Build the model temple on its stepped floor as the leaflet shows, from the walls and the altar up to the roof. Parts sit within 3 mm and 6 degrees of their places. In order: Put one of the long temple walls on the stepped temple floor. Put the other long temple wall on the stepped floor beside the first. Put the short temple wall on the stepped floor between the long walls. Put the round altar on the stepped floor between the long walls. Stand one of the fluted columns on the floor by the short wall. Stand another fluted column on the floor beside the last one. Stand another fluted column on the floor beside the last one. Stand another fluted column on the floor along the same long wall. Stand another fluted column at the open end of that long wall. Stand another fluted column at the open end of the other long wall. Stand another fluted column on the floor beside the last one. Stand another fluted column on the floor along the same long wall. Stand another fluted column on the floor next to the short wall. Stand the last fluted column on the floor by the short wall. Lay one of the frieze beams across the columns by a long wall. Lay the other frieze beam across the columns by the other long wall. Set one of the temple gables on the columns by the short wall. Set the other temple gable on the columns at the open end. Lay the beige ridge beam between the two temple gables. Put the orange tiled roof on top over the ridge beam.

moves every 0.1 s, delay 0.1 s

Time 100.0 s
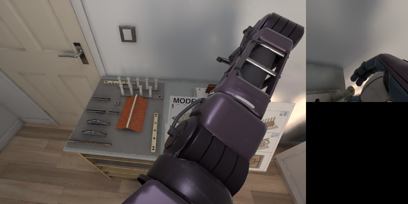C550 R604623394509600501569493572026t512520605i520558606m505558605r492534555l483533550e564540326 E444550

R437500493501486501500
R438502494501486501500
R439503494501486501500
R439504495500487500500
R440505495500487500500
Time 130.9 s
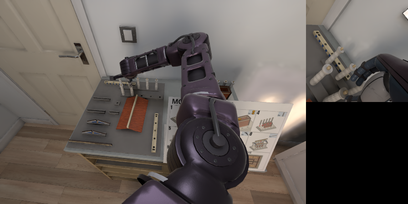C550 R468631390503600507481494598025t512521605i520558606m506558605r492534555l483533550e530558344 E444550

R499520499t500506500i500494500m500495500
R500514499
R500508499i500493500m500495500
Rt500505500i500493500m500495500
R500501499t500505500i500494500m500495500
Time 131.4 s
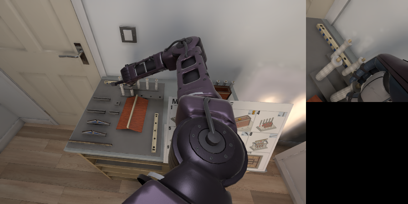C550 R468639390503600507482494598013t512527605i520551606m506553605r492534555l483533550e527562344 E444550

Rt500503500i500493500m500495500
Rt501503499i499497499m500499499
Rt501504499r499500499l500500499
hold
Rr500500498
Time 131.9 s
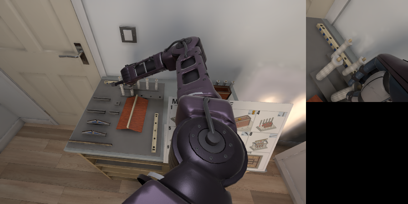C550 R468639390503600507482494598009t512528605i520548606m506551605r492534555l482533549e526562344 E444550

R500496498l500501499
R500490498t500503499
R505483499500502501500
R515477499500505501500
R530477500499509501500
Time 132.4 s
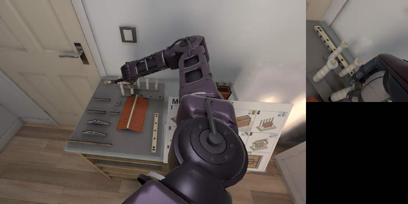C550 R469634390502600507484494598009t512528605i520548606m506551605r492534553l482534548e529561344 E444550

R543480502499512501500i500499499
R552485503499513501500
R554489504500512501500
R555491505500512500500
R555493506501513500500
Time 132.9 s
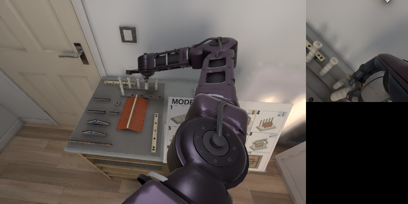C550 R493626391501600506504494600009t512528605i520548605m506551605r492534553l482534548e547559339 E444550

R554495506501513500500e533505480
R554496506501514500500e530507480
R555497506501515500500
R554498506501515499500
R555499506501515499500
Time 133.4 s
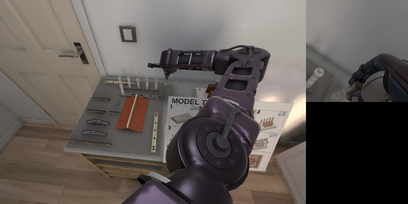C550 R521623395502600506529493596009t512528605i520548605m506551605r492534553l482534548e563561329 E444550

R554499506501515499500
R554500505501515499500e515506485
R555501505500516499500e511505489
R554502504500517499500e508501492
R553503504500518498500e505501494
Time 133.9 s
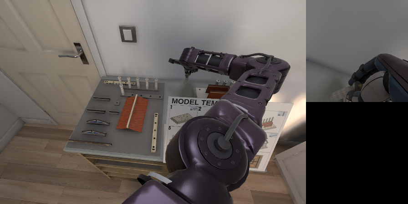C550 R550623398505600506554492584009t512528605i520548605m506551605r492534553l482534548e572563321 E444550

R548504503500519499500
R545506501499519499500
R541507500499518499500
R537509499499517499500
R530511497499515499500
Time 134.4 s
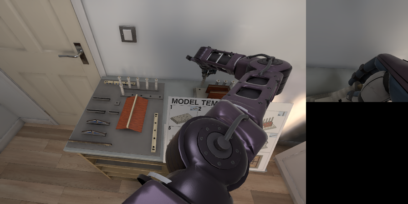C550 R574627399508600502578493562009t512528605i520548605m506551605r492534553l482534548e573564320 E444550

R519513497499510500500
R510510497499506500500
R503504498
R500500499
hold
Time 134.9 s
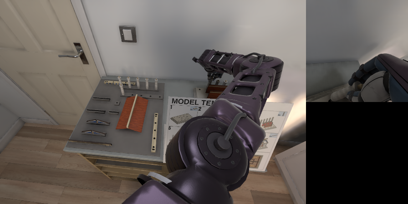C550 R582632398508600499585494552009t512528605i520548605m506551605r492534553l482534548e570564323 E444550

hold
hold
hold
R498499499
R497500499
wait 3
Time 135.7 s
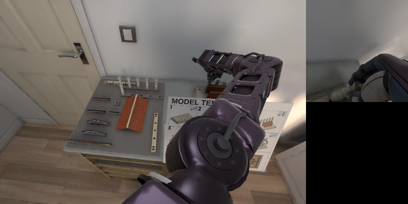C550 R582632398508600500585494552009t512528605i520548605m506551605r492534553l482534548e570564323 E444550

R498502498497500499500
R497504497495501498500
R496504498496501498500
hold
R499501499
hold
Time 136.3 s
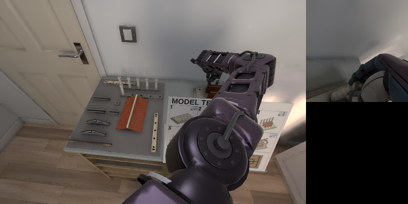C550 R581634397510599495586494551009t512528605i520548605m506551605r492534553l482534548e568563325 E444550

R499502499
R499503499
hold
hold
hold
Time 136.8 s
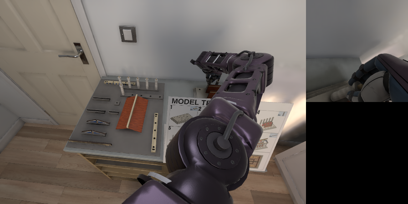C550 R581635397510599495586494551009t512528605i520548605m506551605r492534553l482534548e567563326 E444550

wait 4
R499500498
R499501498t500502499i500499500
R499501499t500501500m500499500
Rt500499500i500501500m500501500
R499500499t500497500i500503500m500504500
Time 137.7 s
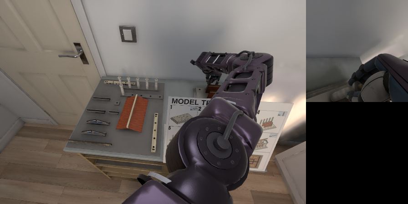C550 R581636397510599495586494551010t512528605i520548605m506551605r492534553l482534548e567563326 E444550

Rt500495500i500506500m500506500
Rt500494500i500508500m500506500r500500501l500500501
Rm500502500r500500502
hold
Rl500500501
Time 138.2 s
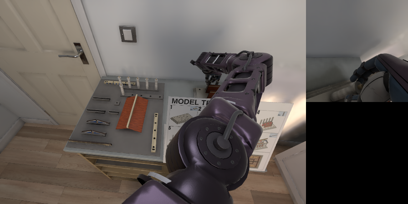C550 R581636397510599495586494551023t512521605i520557605m506557605r492534555l482534549e567563326 E444550

hold
Rr500500501
Rl500499501
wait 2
R499494499
R499489499
R499482498
R497478498500499500500i499501500m500501500
R488478499501497500500
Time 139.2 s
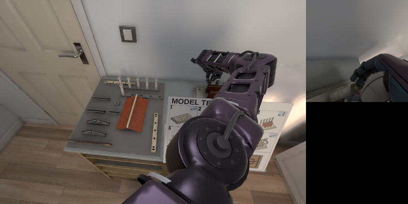C550 R581632397510599495586494551024t512521605i520557605m506557605r492534556l482533550e568563325 E444550

R476482500502494501500e505494495
R460486499504489502500e504491498
R447490499504485502500e501493499
R442493499504484503500
R440496499503484504500
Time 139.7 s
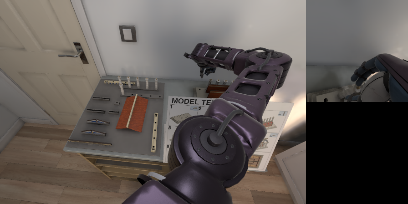C550 R567623397508600500577493563025t512521605i519558605m506558605r492534556l482533550e571560322 E444550

R441499498502485503500
R441500498501485503500
R440500497501484503500
R440501497501484503500
R441502496500485502500
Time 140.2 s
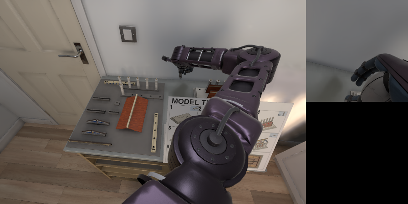C550 R536623397502600506557494582025t512521605i519558605m506558605r492534556l482533550e566560327 E444550

R441503496499485502500
R441503495499485501500
R441502495500485500500
R441502495500484500500
R440502495499484500500
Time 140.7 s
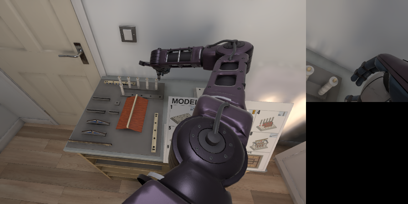C550 R506624395499600505534495594025t512521605i519558605m506558605r492534556l482533550e554560335 E444550

R441501494499485499500e464499515
R441501494500484498500e460496515
R441501494501484498500e459499511
R443501494501484497500e459502509
R447502494501485497500e459502507
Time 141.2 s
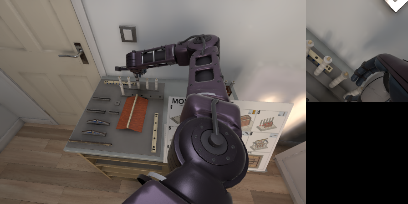C550 R476625393500600504506496600025t512521605i519558605m506558605r492534556l482533550e534559343 E444550

R453502494502487497500
R465504495502491498500
R476505496502494499500
R488503498
hold
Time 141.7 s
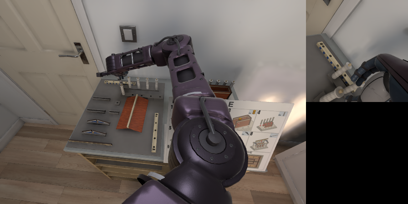C550 R455627391504600507485494599025t512521605i519558605m506558605r492534556l482533550e518560345 E444550

hold
hold
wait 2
R501500499
hold
hold
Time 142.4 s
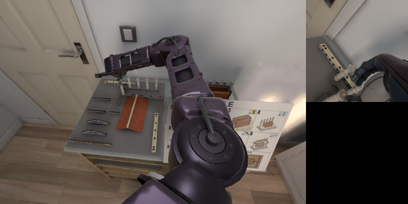C550 R454628391503600507485493599025t512521605i519558605m506558605r492534556l482533550e517561345 E444550

hold
R500508498
R500517498
R500521498
R500520499t501506500i500495500m499495500
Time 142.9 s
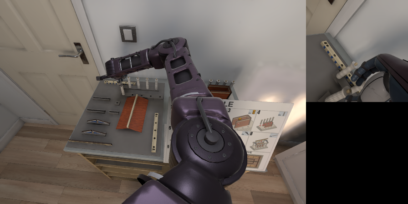C550 R454632391503600507485493599025t512521605i519558605m506558605r492534556l482533550e516562345 E444550

R500514499
R500507498500500501500i500495500m500495500
Rt500505500i500495500m500495500
R501500499t500505500i500495500m500495500
R500500499t500505500i500494500m500495500
